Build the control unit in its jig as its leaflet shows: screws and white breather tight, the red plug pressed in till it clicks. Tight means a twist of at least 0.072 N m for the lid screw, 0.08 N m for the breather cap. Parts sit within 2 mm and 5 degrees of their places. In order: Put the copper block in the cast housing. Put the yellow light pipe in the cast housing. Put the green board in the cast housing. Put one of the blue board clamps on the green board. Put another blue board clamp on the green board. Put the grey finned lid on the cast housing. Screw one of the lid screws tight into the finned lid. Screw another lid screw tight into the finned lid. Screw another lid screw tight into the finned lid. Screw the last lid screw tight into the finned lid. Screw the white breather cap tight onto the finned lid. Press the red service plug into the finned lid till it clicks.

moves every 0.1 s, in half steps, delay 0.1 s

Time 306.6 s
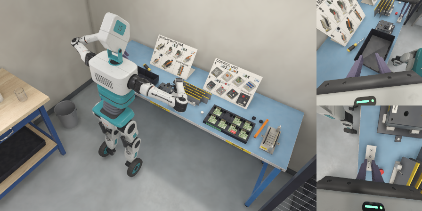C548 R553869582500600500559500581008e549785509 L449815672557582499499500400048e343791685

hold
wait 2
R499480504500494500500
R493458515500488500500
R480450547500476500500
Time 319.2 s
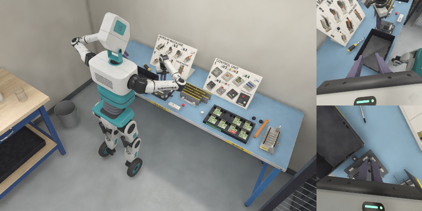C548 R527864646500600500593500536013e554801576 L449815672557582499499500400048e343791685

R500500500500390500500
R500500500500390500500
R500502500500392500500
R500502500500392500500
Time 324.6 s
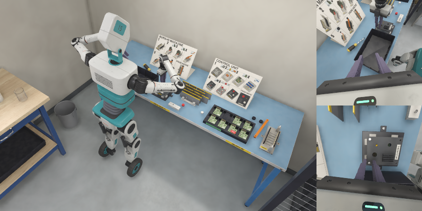C548 R527864646500600500435500424013e551809576 L449815672557582499499500400048e343791685

R500500500500454500500
R502500500500412500500
R502500500500394500500
R500500500500392500500
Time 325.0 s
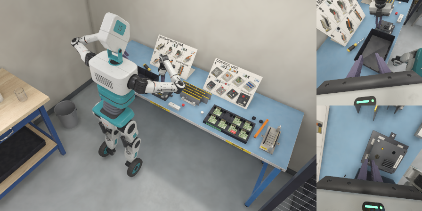C548 R527864646500600500475500403013e552808576 L449815672558582499499500400048e343791685

R500500500500392500500
R502500500500390500500
R500500500500390500500
R498500500500392500500
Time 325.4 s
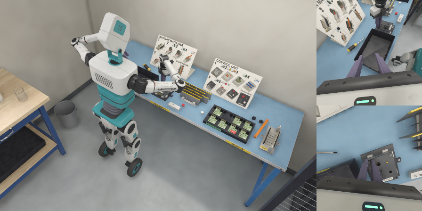C548 R528864646500600500555500417013e553805575 L449815672557582499499500400048e343791685

R500500500500392500500
R502500500500390500500
R500500500500390500500
R500500500500392500500
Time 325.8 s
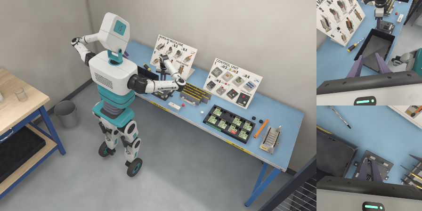C548 R528864646500600500599500485013e554803576 L449815672557582499499500400048e343791685

R500500500500392500500
R500500500500390500500
R500500500500390500500
R500500500500392500500
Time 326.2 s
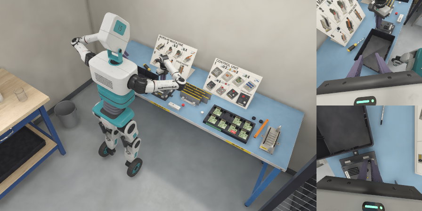C548 R527864646500600500577500563013e554800576 L449815672557582499499500400048e343791685

R500500500500392500500
R500500500500390500500
R500500500500390500500
R500498500500392500500
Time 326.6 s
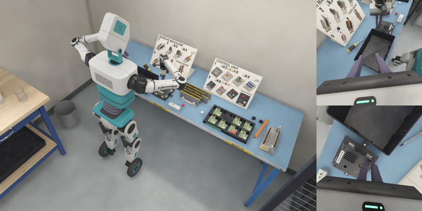C548 R527864646500600500505500600013e555798576 L449815672557582499499500400048e343791685

R500498500500392500500
R500500500500390500500
R500500500500390500500
R500500500500392500500
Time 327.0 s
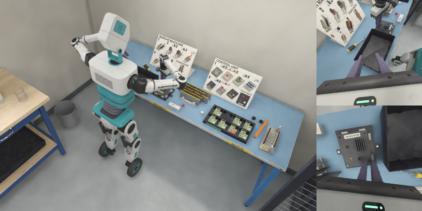C548 R527863646500600501429499571013e555797575 L449815672557582499499500400048e343791685

R500500500500392498500
R500500500500398498500
R500500500498436500500
hold
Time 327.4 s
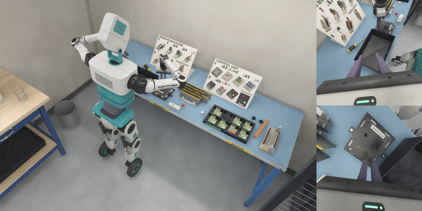C548 R527863646500600501400500502013e555795576 L449815672557582499499500400048e343791685

R500500500500498500500
hold
R500500500500500500487
hold
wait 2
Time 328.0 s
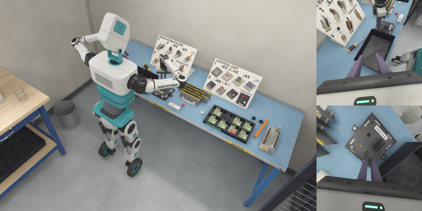C548 R528863646500600500400500498013e555795576 L449815672557582499499500400048e343791685

hold
hold
R500500500500508500500
R500500500500546500500
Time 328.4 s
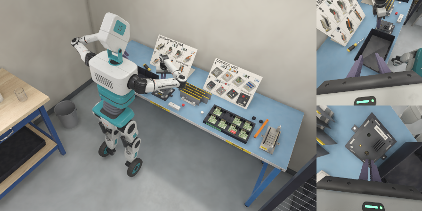C548 R527863646500600500400500499008e555795576 L449815672557582499499500400048e343791685

R500500500500588500500
R500500500500606500500
R500500500500608500500
R500500500500608500500
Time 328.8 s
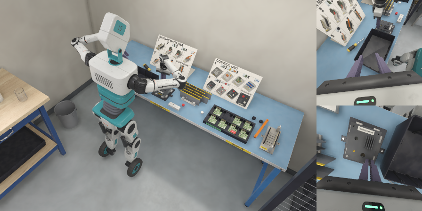C548 R527864646500600500414500551008e555796576 L449815672557582499499500400048e343791685

R500500500500610500500
R500500500500610500500e500502498
R500500500500608500500
R500500500500608500500
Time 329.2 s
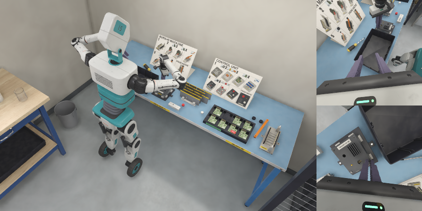C548 R527864646500600500481500598008e555798576 L449815672557582499499500400048e343791685

R500500500500610500500
R500500500500610500500
R500500500500608500500
R500500498500608500500
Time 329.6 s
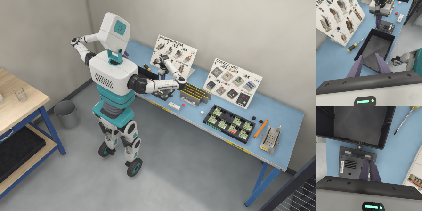C548 R527864646500600500560500580008e554799576 L449815672557582499499500400048e343791685

R500500498500610500500
R500500500500610500500
R500500500500608500500
R500500500500608500500
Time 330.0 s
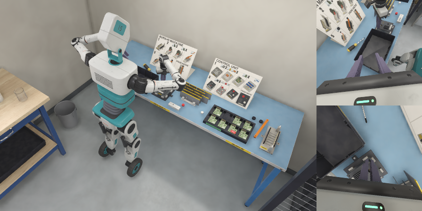C548 R528864646500600500600500509008e554802576 L449815672557582499499500400048e343791685

R500500500500610500500
R500500500500610500500
R500500500500610500500
R500500500500608500500
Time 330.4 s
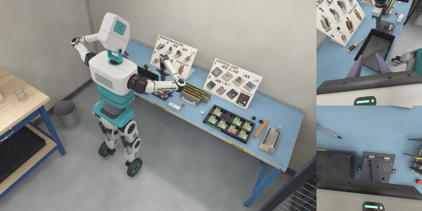C548 R528864646500600500574500432008e553804576 L449815672557582499499500400048e343791685

R500500500500608500500
R500500500500610500500
R500500500500610500500
R500500500500608500500
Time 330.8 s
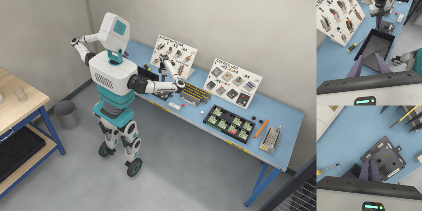C548 R528864646500600500499500400008e552808576 L449815672557582499499500400048e343791685

R500500500500600500514e498506500
R500500500500562500505
R500500500500522500500
hold
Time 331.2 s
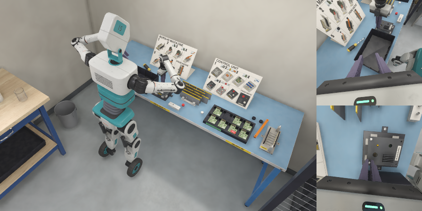C548 R528864646500600500436500423016e552809576 L449815672557582499499500400048e343791685

hold
hold
R500500500500492500500
R500500500500454500500
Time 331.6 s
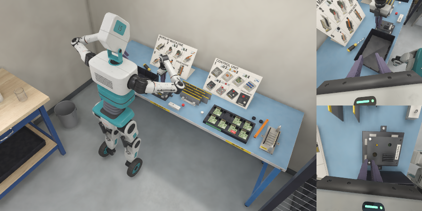C548 R528864646500600500435500424013e551809576 L449815672557582499499500400048e343791685

R500500500500412500500
R500500500500394500500
R500500500500392500500
R500500500500390500500
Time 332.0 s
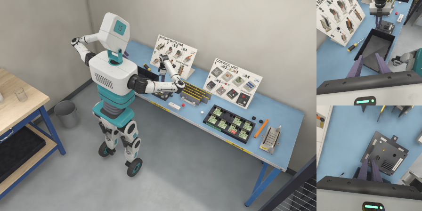C548 R527864646500600500485500401013e552807576 L449815672558582499499500400048e343791685

R500500500500390500500
R500500500500392500500
R498500500502392500500
R500500500502390500500
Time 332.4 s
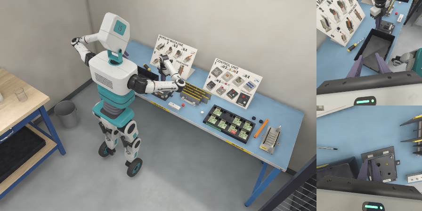C548 R528864646500600500563500422013e553804576 L449815672557582499499500400048e343791685

R500500498500390500500
R500500500500392500500
R500500500500392500500
R500500500500390500500
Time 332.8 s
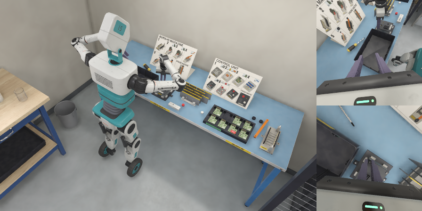C548 R527864646500600500600500495013e554802575 L449815672557582499499500400048e343791685

R500500500500390500500
R502500500500392500500
R500500500500392500500
R500500500500392500500
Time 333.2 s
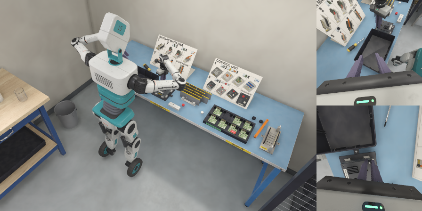C548 R528864646500600500563500578013e555799575 L449815672557582499499500400048e343791685

R500500500500390500500
R500500500500390500500
R500498500500392500500
R500498500500392500500
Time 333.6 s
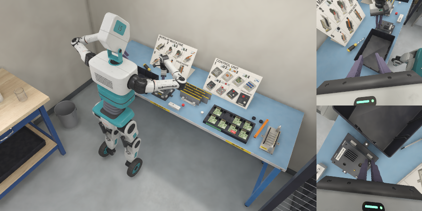C548 R528864646500600500495500600013e555798575 L449815672557582499499500400048e343791685

R500500500500390500500
R500500500500390498500
R500500500500392498500
R500500500500392500500
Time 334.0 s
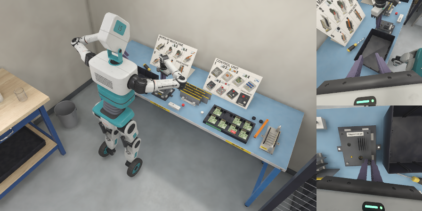C548 R528863646500600500422500563013e555796575 L449815672557582499499500400048e343791685

R500500500500398500500
R500500500500436500500
hold
hold
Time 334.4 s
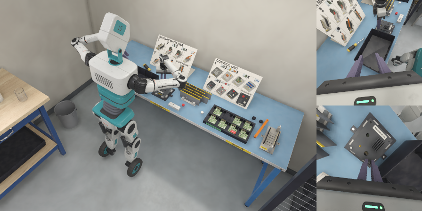C548 R527863646500600501400500499013e555795575 L449815672557582499499500400048e343791685

hold
R500500500500500500487
hold
hold
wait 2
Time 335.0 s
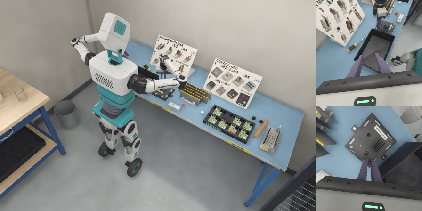C548 R527863646500600501400500498009e555795575 L449815672557582499499500400048e343791685

hold
R500500500500526500500
R500500500500570500500
R500500500500598500500
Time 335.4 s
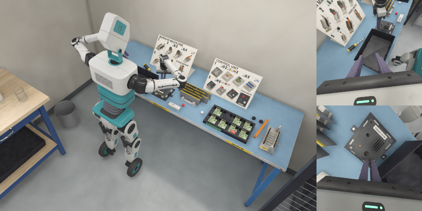C548 R527863646500600501400500506008e555795575 L449815672557582499499500400048e343791685

R500500500500606500500
R500500500500610500500e500500500
R500500500500610500500
R500500500500608500500
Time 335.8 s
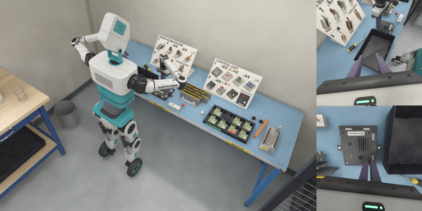C548 R527864646500600500443500582008e555796576 L449815672557582499499500400048e343791685

R500500500500608502500
R500500500500610502500
R500500500500610500500
R500500500500608500500
